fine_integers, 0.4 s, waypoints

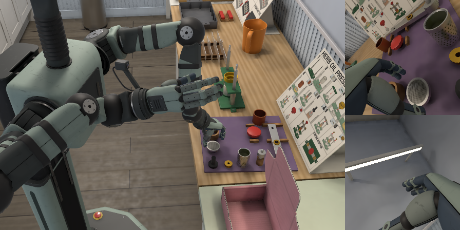R 475 -136 604, 70 70 11, 61 -67 42, 81, tips 13 -10 103, 18 89 104, 3 90 105, -11 90 102. L 458 252 56, 0 0 -100, -65 -76 0, 64, tips 13 -1 104, 20 -78 106, 5 -78 105, -9 -34 56. Base. Camera 584 -730 1032, -21 73 -65, 96 27 -1
47511,-13642,60405,-15921,-11131,-21322,8060,1253,-1034,10330,1776,8898,10428,330,8962,10529,-1055,8989,10218,45765,25206,5565,29483,-10804,-37,6417,1282,-102,10417,1966,-7755,10555,531,-7804,10507,-850,-3372,5552,0,0,0

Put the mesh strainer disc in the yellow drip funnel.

47503,-13625,60370,-15914,-11139,-21333,8060,1251,-1032,10330,1776,8896,10428,329,8961,10529,-1056,8987,10219,45957,25261,3165,29563,-10689,-118,6443,1282,-48,10494,1970,-7822,10576,533,-7721,10501,-829,-3360,5464,0,10,-3
